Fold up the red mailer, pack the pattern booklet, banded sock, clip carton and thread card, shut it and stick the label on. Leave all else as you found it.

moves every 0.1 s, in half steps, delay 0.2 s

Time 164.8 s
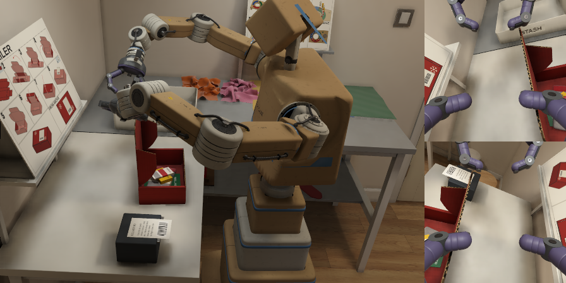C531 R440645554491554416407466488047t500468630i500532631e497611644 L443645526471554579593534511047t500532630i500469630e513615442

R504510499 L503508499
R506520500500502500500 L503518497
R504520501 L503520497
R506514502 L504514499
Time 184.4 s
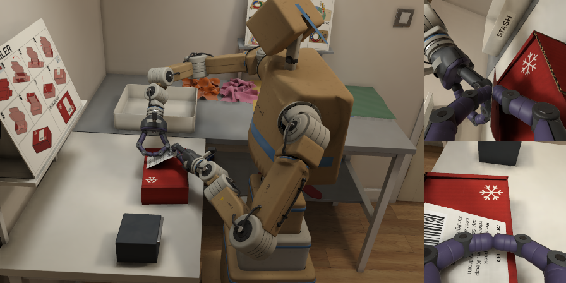C531 R461698546502564423400496495000t500491629i500504630e495649642 L482692549446520582541591504000t500503645i500492646e539679438

R502520501
R502518501
R504518501
R504518501 L502496501
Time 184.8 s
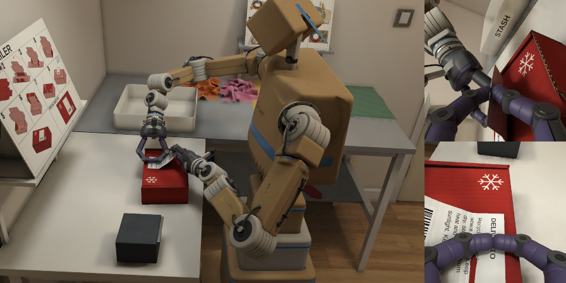C531 R461703546501564423400496495000t500491629i500504630e496652642 L482693549446521582542590505000t500504645i500492646e539679438

Rt500506498i500491495
R506518502t500511494i500483489
Rt500513493i500480486
hold
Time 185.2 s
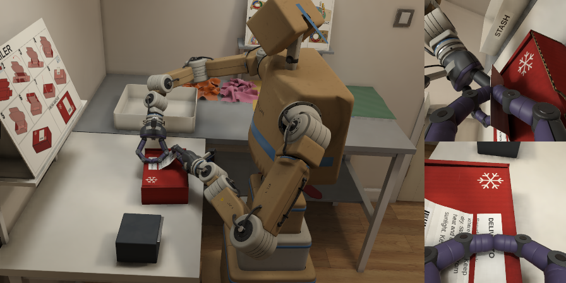C531 R461704546502563423400496495000t500492628i500504629e496653641 L482693549446521582543590505000t500504645i500492646e539679438

Rt500513493i500479486 Lt500490495i500518490
R503516503502502501500 Lt500497498i500506497
Lt500501500i500499500
Lt500503500i500497500
